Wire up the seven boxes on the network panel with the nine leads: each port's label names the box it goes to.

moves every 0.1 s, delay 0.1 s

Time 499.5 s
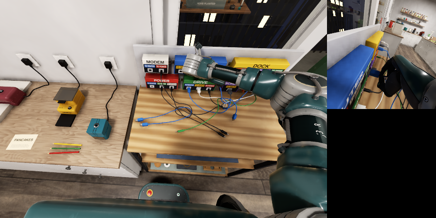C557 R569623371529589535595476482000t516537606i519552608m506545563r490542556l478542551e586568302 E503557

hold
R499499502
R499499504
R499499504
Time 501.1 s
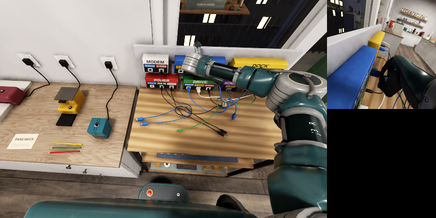C556 R569623376529589534595476482000t516538606i519552608m506545563r490542556l478542551e583569306 E503557

R499499506t504514492i503486491r500501500
R499499504t504513493i503487492
R499499501
R498499499
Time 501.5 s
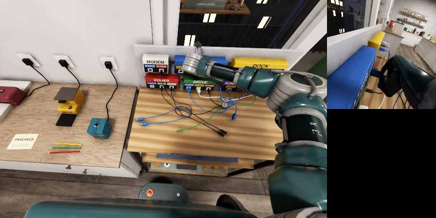C557 R569623374529589535595476482000t516538606i519552608m506545563r490543556l478542551e585568304 E503557

R498499497t503512493
R497499497i502488493
R497499497
hold
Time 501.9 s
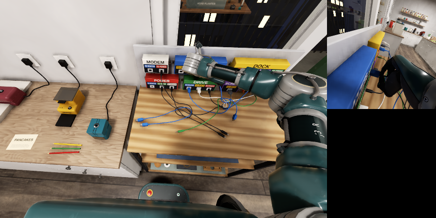C557 R569623373529589535595476482000t516538606i520552608m506545563r490543556l478542551e585568303 E503557

hold
Rt502511493
Rt502507496i501493495m500500503r500499502l500499501
R498499497t501499500i499503498m500499506r500496504l501498505
Rt500493500i497511499m500497509r500498508l501498508
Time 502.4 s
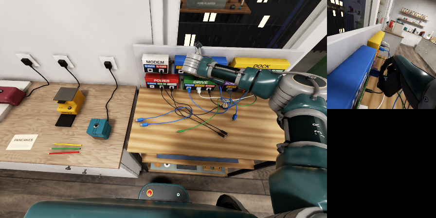C557 R569623373529589535596476482000t518537606i521553609m506545564r490542557l478541551e585568302 E503557

Rt500491501i497512499m500499508r500499507
Rt500493501i498509500l500499504
Rt500497500i499503500r500500502
Rt500500499
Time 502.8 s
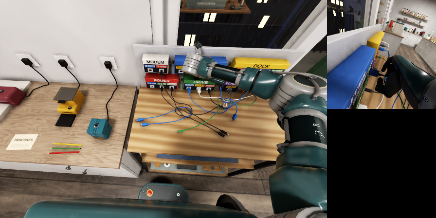C557 R569623372529589535596476483010t518529607i518565607m506543573r490540565l479539559e585568303 E503557

Rm500500501r500500501
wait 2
R498498499
R498496498
R498491494e502494500
R498486487e507492497
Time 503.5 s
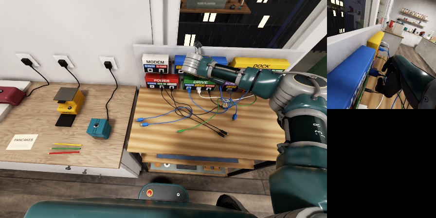C557 R568621371529589535596476483010t518529606i518565607m506543574r490540566l479539559e586567302 E503557

R500483480500496500500e516490491
R504484477499491501500
R506487480498487502500
R505492485498484503500
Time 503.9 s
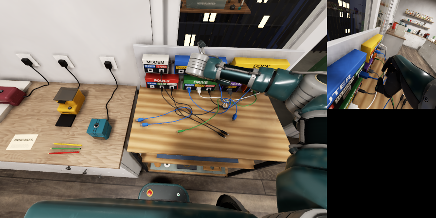C557 R569615364524590536597477491010t518529606i518565607m506543574r490540566l479539559e592564298 E503557

R504496488498482503500
R505496489498482503500
R506496490498482502500
R506497490498482502500
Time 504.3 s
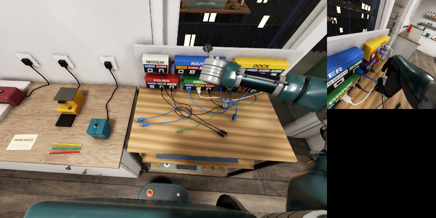C557 R571613359510592538597482518010t518529606i518565607m506543574r490540566l479539559e603561288 E503557

R507499490497482502500e523490470
R508500491497482502500
R508500492497482502500
R509501492497482502500
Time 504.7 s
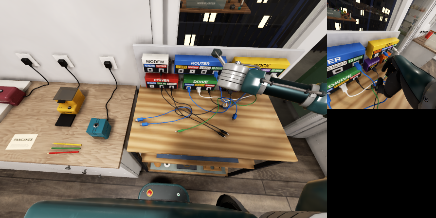C557 R574613355496594535587486547010t518529606i518565607m506543574r490540566l479539559e614556272 E503557

R510503493497482502500
R509505495497482501500
R509506496497482501500
R509506498497482501500
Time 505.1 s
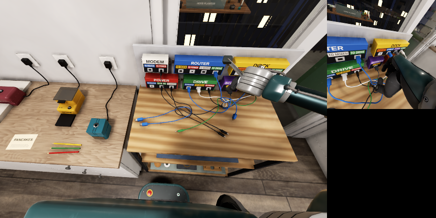C557 R578615353486595527571491570010t518529606i518565607m506543574r490540566l479539559e620556260 E503557

R509507499497482500500
R508508500497481500500
R506508500497481500500
R506508501497482500500e502497493
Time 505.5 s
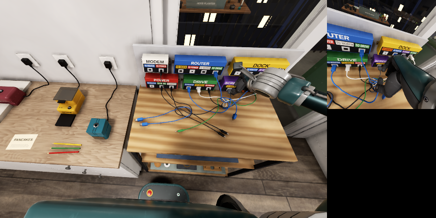C557 R582619353479596517549495587010t518529606i518565607m506543574r490540566l479539559e621555253 E503557

R506509502497483499500e501496498
R505509502497483499500
R503509502498485499500
R503508502498488499500
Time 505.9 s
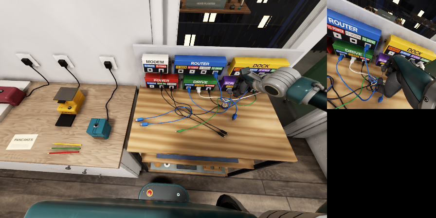C557 R584623354477597508526498597010t518529606i518565607m506543574r490540566l479539559e621555253 E503557

R503509502498492499500
R503510503499495500500
R502509502500497500500
R501506501
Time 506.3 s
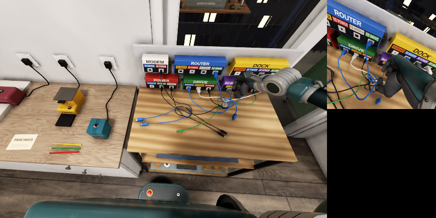C557 R586628355477597504517500599010t518529606i518565607m506543574r490540566l479539559e621555255 E503557

R499503500
hold
hold
hold
R495504496499503498500
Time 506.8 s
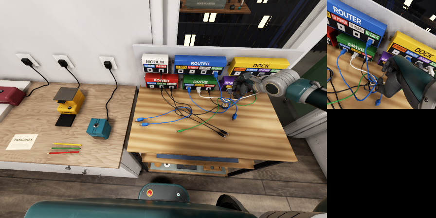C557 R586629355477597504517500599010t518529606i518565607m506543574r490540566l479539559e621556255 E503557

R491508494499508497500
R491509495499512496500
R493508496499515495500
R494509497499517494500
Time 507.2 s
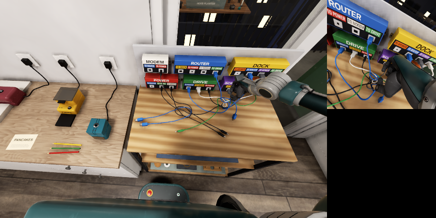C557 R584632354482598505530501596010t518529606i518565607m506543574r490540566l479539559e620557258 E503557

R495509498499516495500
R496508498499514496500
R498507498499511496500
R498506498499506498500
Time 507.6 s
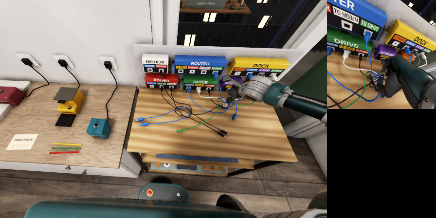C557 R583636353490599506550500586010t518529606i518565607m506543574r490540566l479539559e618560263 E503557

R498505499499502499500e498500505
R499503499e499498503
R499501500500500500500
hold
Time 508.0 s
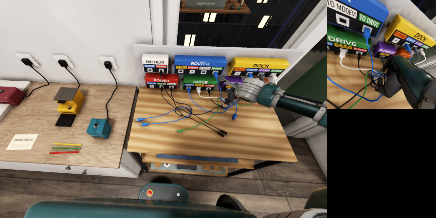C557 R583638353492599506553500585010t518529606i518565607m506543574r490540566l479539559e617560265 E503557

hold
hold
R499501498t500505500i501495500
hold
R499501499i501495500
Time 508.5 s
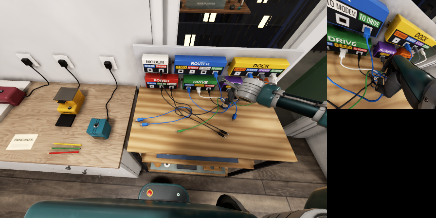C557 R583639353491599506553500585006t518532606i518563608m506543574r490540566l479539559e617560265 E503557

Ri500495500
Ri500495500
Rt500501500i500495500
R499499499t500503500i501495500
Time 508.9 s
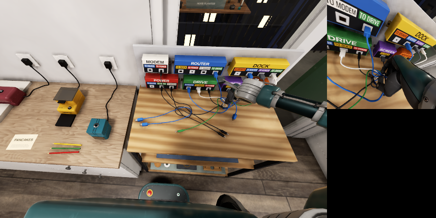C557 R583639353491599506553500585000t518535606i518557608m506543574r490540566l479539559e617560265 E503557

Rt500503500i501495500
Rt500503500i501495499
Rt500503500i501495499
Rt499504500i500496499
